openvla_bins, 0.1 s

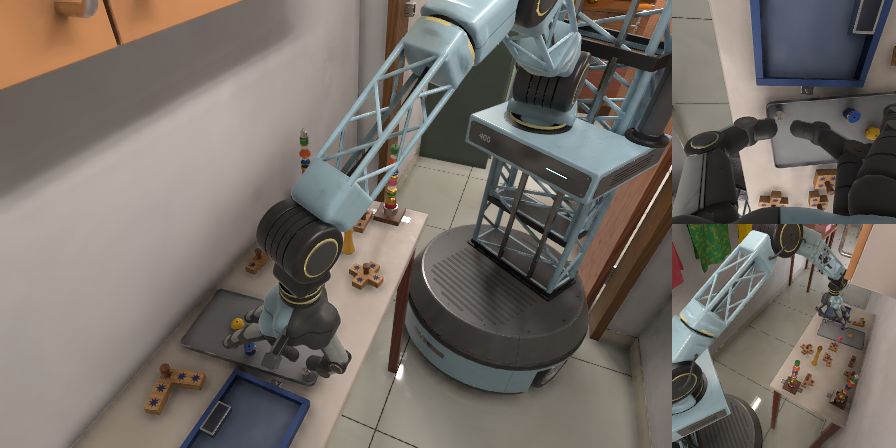R -56 230 707, -4 76 65, -90 -30 30, 15, tips 0 -20 157, 30 125 157, 0 18 160, -30 123 159. Base. Camera 1357, -1 -77 -63

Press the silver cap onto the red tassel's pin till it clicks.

128 131 130 128 128 128 25 128 128 128 128 128 128 128 128 128 128 128 128 128 128 128
